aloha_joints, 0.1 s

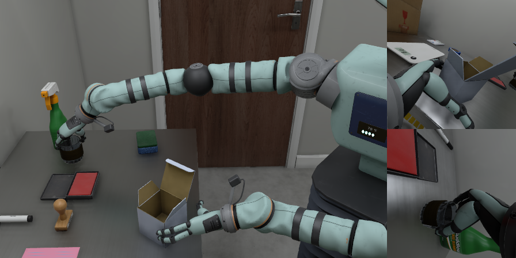R joints 55 75 -46 31 89 -44 -11, 536 -774 62, -10 -45 -89, 97 -24 1, 44, tips 13 0 104, 13 77 105, 5 37 63. L joints 74 -4 -72 60 -1 -34 159, 515 -308 48, 2 -93 -38, -100 -2 0, 81, tips 12 31 89, 18 -110 90, 3 -110 91. Torso joints 191. Camera 950 167 687, -61 -60 -52, -69 72 -1
[1.284, -0.066, -1.264, 1.051, -0.019, -0.585, 2.766, 1.00, 0.012, 0.031, 0.089, 0.018, -0.110, 0.090, 0.003, -0.110, 0.091, 0.964, 1.315, -0.808, 0.536, 1.545, -0.761, -0.189, 0.54, 0.013, 0.000, 0.104, 0.013, 0.077, 0.105, 0.005, 0.037, 0.063, 0.191]

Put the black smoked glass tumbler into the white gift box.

[1.284, -0.065, -1.264, 1.051, -0.018, -0.586, 2.766, 1.00, 0.007, 0.028, 0.092, 0.018, -0.110, 0.090, 0.003, -0.110, 0.091, 0.963, 1.316, -0.808, 0.538, 1.545, -0.761, -0.188, 0.34, 0.013, 0.002, 0.105, 0.013, 0.075, 0.105, 0.005, 0.037, 0.063, 0.191]
